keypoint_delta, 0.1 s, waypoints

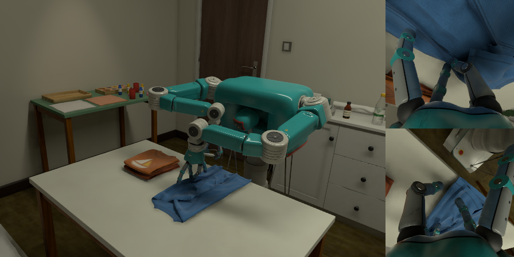R 109 587 1312, -2 100 4, 70 4 -71, 34, tips 0 -24 123, 95 0 109, 0 23 123, -92 0 112. L 18 604 1133, -7 100 7, 69 10 -72, 0, tips 0 8 126, 75 0 122, 0 -5 127, -75 0 122. Base. Camera 655, 1 33 94, 100 -3 0

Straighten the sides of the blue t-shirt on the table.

R510512489506500504490501503t500500501i501500499m500500500r497500497 L502499499502500499496498505t500480487i500500500m500529482r500500500
